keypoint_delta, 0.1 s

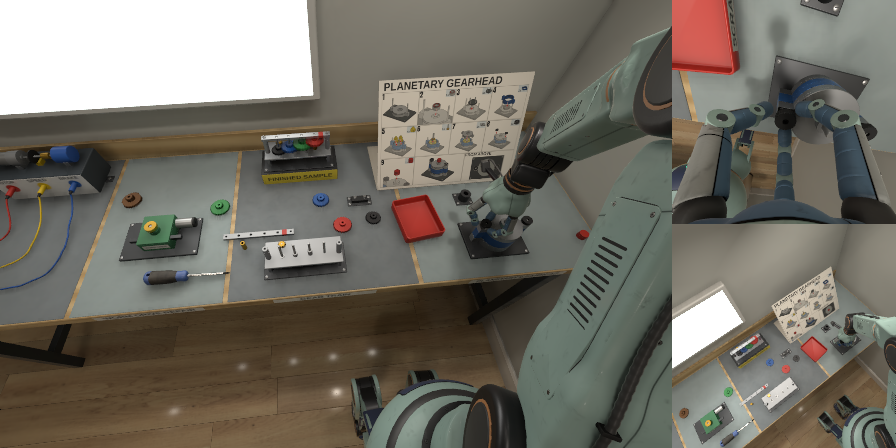R 374 611 389, 1 100 1, 98 0 -20, 30, tips 0 -23 147, 20 12 147, -19 12 146. Base. Head -6 58. Camera 700, 0 85 53, 100 0 0

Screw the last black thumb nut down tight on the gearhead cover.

R500500500497500473503500527t500499500i500500500m499499501
